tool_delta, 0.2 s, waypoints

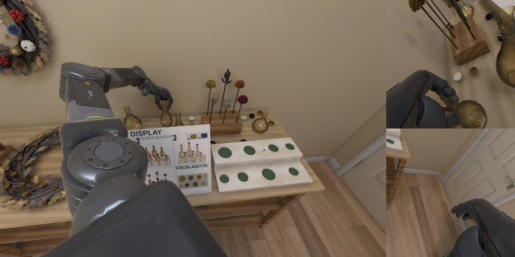R 514 397 -242, 0 100 0, 66 0 75, 96, tips 15 -12 123, 21 106 124, 4 106 125, -13 107 122, -28 104 102. L -152 540 684, 0 100 0, -93 0 -37, 15, tips 15 -31 124, 24 -60 125, 7 -61 125, -10 -42 56, -22 -41 51. Base. Head 53 46. Camera 1482, 0 72 70, 100 0 0

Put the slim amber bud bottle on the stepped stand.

Rt500500500i500500500r500500500l500500500 L500500497500500500485t502488497i499507498m500507497r500499499l500500500 B500500500
